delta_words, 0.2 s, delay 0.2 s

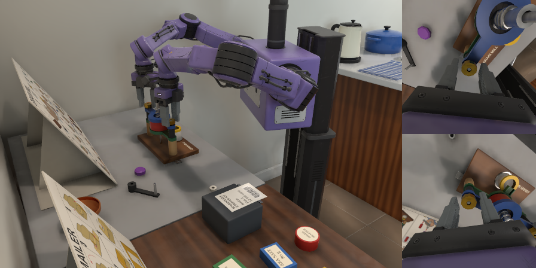R -213 462 1219, 0 100 0, 95 0 -31, 42. L -113 463 1059, -1 100 1, 59 0 81, 42. Base. Camera 613, -1 44 90, 100 2 0

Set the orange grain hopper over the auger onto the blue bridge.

R right 10 up 31 away 57 ccw 9 close 6 L left 23 up 49 near 45 ccw 18 close 6 B500500500
